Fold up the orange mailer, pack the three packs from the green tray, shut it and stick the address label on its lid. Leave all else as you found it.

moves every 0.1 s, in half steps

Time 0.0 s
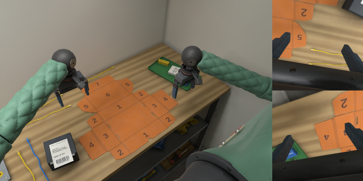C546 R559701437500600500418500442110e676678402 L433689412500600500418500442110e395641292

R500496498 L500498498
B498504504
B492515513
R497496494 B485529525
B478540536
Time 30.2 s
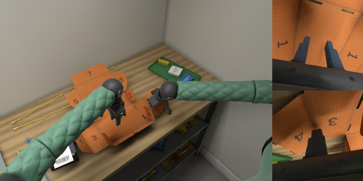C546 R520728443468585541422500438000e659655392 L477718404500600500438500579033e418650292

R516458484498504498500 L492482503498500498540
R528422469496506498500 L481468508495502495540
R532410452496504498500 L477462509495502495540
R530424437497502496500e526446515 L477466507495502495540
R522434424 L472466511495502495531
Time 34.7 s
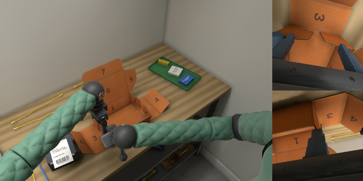C546 R470714383461576552420500441000e613692380 L459715396500600500440500580083e407647282

R568472501482500486500e539470527 L499514496500500500463
R580464518477500487500e556454537
R576470540477498491500
R571480563477498493500 L500502496
R567486577477498493500 L500506496
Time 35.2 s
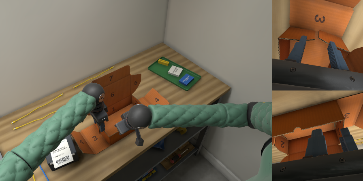C546 R488708391468588536420496440000e629681388 L459716396500600500440500580046e407648281

R564488583476498495500 L499506496
R562488580476498495500
R564490581476500495500
R564492581476500495500e551430531
R568494583480498496500
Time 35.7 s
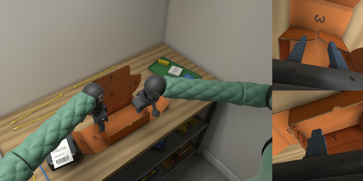C546 R505706413472595516420486441000e646662396 L459716396500600500440500580046e407648281

R568496581482496498500
R571498579482496500500
R573498580482498502500
R571500577484498502500
R571500579484498502500
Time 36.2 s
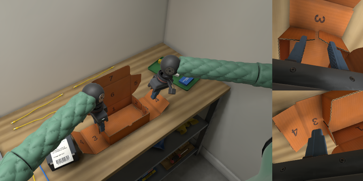C546 R523707435471596500422477442000e660644399 L459716396500600500440500580046e407648280

R565504575484496500500
R561512572482496500500
R551532561479496503500
R536554547477496505500
R521578529483496504500
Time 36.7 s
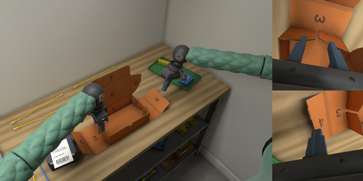C546 R538714452469593481425464444000e663640399 L459716396500600500440500580046e407648280

R510588517490498503500
R503562506
R500520500
hold
hold
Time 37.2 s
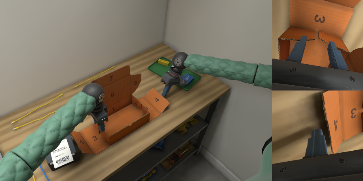C546 R539726455468592476426460445000e659648398 L459716396500600500440500580046e407648280

hold
hold
hold
R500494498
hold
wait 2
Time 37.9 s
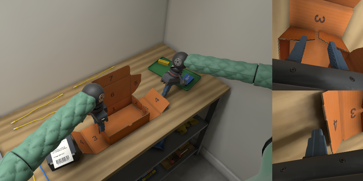C546 R539726455468592477426461445000e659648398 L459716396500600500440500580046e407648280

R484500484
R465502471500498500500
R458490466498498502500
R462474469495500505530
R466454469497502512500
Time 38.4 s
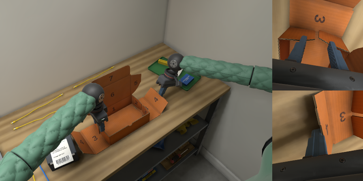C546 R531725450467591475427459445000e656651398 L459716396501600500440500580046e407648280

R466444469498502516540
R464450469495504522540
R456468462491506525529
R443480455488506529500
R434486447488504529500
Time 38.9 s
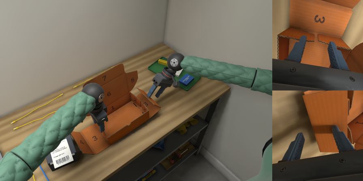C546 R520715441449581472435442451060e658654394 L459716396500600500440500580047e407648280

R432492447489506527500
R436496448491506523500
R441492452494504515500
R451486460499502506495
R469494474513504494500
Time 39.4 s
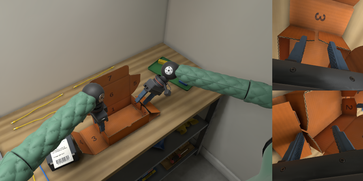C546 R505713429436571469443430457061e653665389 L459716396500600501440500580046e407648280

R488508486524508483492
R498512498529508479500
R500512500531508480500
R498512500533508478500
R498512500533508478495
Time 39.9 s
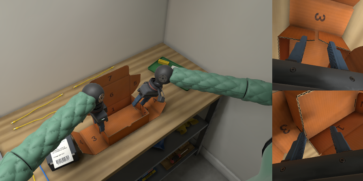C546 R503715428446584490431450447052e651662393 L459716396500600501440500580045e407648280

R498514500531506478500
R500516502533506478493
R501520504535504480500
R503524508535504480495
R503528508535504480500
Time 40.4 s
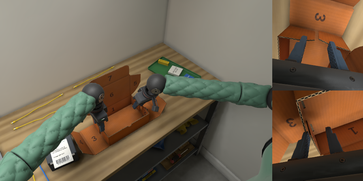C546 R502721430465591522422484440035e646665393 L459716396500600500440500580045e407648281

R503530508534502482500
R501534506527502493500
R501534504520500502490
R508522503509500505500
R511510505 L500508496
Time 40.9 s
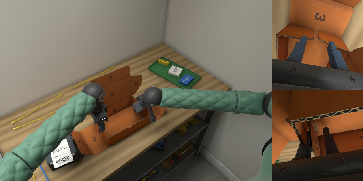C546 R503728432470586541420500440025e644670390 L459716396500600501440500580045e407648281

R508502503502500502475
hold
R500500496500500500500
hold
R502496498496500503500
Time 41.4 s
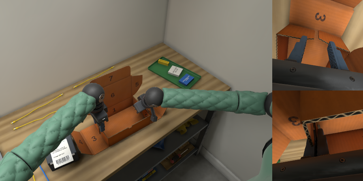C546 R504728433469586541420500440002e645670390 L459716396500600501440500580045e407648281

R506490501491500511500
R508488501
R504492500500500500500
R500494500507502495500
hold
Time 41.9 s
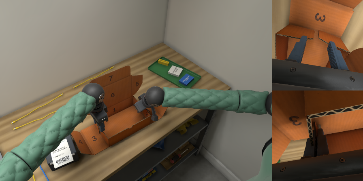C546 R505728434469586541420500440002e646669390 L459716396500600501440500580045e407648280

R500496500
hold
hold
R502496500500500500511
hold
hold
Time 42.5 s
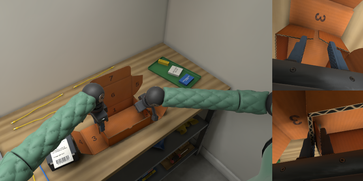C546 R505728434469586541421500439013e646669390 L459716396500600501440500580045e407648281

hold
R507476489
R519442474
R532422470496500500513
R537430476490500501500
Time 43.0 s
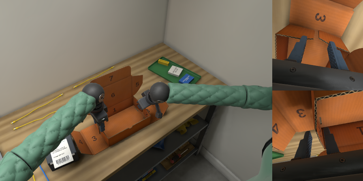C546 R509717430469586540420499440026e651664392 L459716396500600500440500580045e407648281

R543446493480500501500
R547462508471500504500
R550472516465502506500
R552480519461502505500
R551482525461500503500
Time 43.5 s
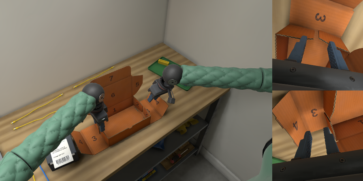C546 R522709433465593514420479443026e662646396 L459716396500600500440500580045e407648281

R551486527463498503500
R545496528463496505500
R538506531465494508500
R534516534465490508500
R532520536465488508500
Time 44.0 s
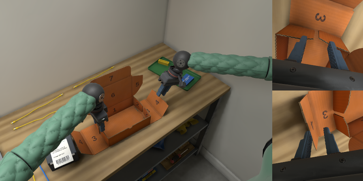C546 R532711442460590483425457449026e667636398 L459716396500600500440500580045e407648280

R523516527471492506500
R513508512
hold
hold
hold
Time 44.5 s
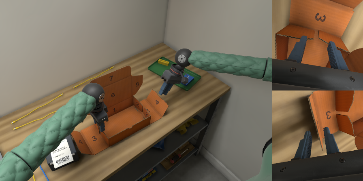C546 R535713444459587473428451452026e665639398 L459716396500600500440500580045e407648280

R489524493500500500497
R479548487500500500493
R478550483
R483530488500500500495
R493514491
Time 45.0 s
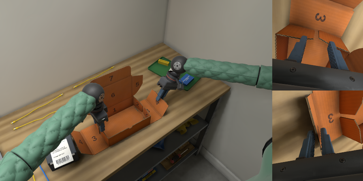C546 R530722442459587472428450452014e661647396 L459716396500600500440500580045e407648280

hold
hold
R500496498500500500495
hold
R500496498500500500497
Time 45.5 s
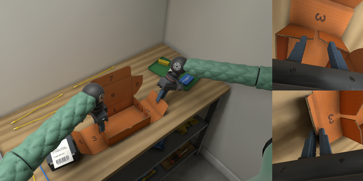C546 R530723442459587472428450452009e661648396 L459716396500600500440500580045e407648280

hold
R500496498502500500497
hold
R500494498502500498500
R495480493507500489504
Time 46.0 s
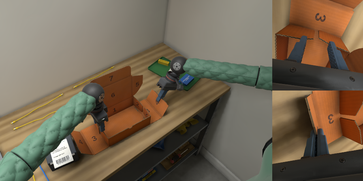C546 R530722442460588473427452451002e661648396 L459716396500600500440500580045e407648280

R489462491515500478500
R482448486520500472500
R474444481519500474500
R467444476519500474500
R459446471517500476500
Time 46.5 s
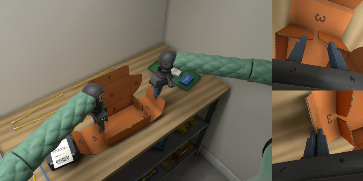C546 R525710438485598489418481446003e654644403 L459716396500600500440500580046e407648280

R452452466517500476500
R446458461517500476500
R443466459517498476500
R444476461517498476500
R450484464515500478500
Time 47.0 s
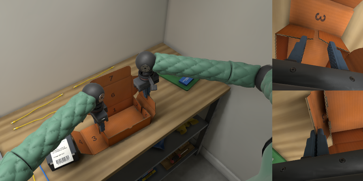C546 R512702430508600505417509445002e635652408 L459716396500600501440500580045e407648280

R458492468514500482500
R472496478507500489500
hold
hold
hold
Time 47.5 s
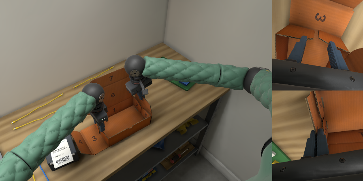C546 R508701427515598510418518446002e625656410 L459716396500600500440500580045e407648281

R512498503495500509540
R525496513488498517540
R541486523483500526540
R551476531480500530540
R560482538480500532519
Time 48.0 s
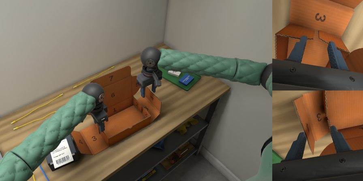C546 R517699433496600497417495444055e640649408 L459716396500600500440500580045e407648281

R562496540480500532500
R562512540480500532500
R558522536480500532500
R547534528482502532500
R537544523484502532500
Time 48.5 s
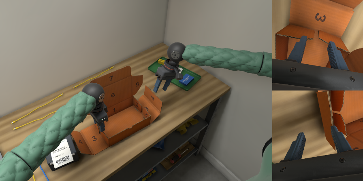C546 R531705443468593480423463448055e662636402 L459716396500600500440500580045e407648280

R526552515486502532500
R517554508488504531500
R508536501491504521500
R502512498
hold
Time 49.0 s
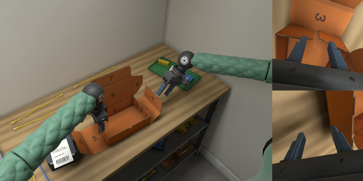C546 R534714445452584474430445454055e667640396 L459716396500600500440500580045e407648280

hold
hold
hold
R474512479502500502500
R446524461501502504503
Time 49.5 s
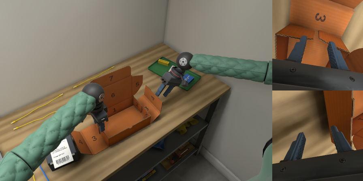C546 R531716442451583474431445453055e667641395 L459716396500600500440500580045e407648280

R437514454499504510500
R444492461496504514503
R448484463496502516500
R446488461494502517500
R443494459494504519500
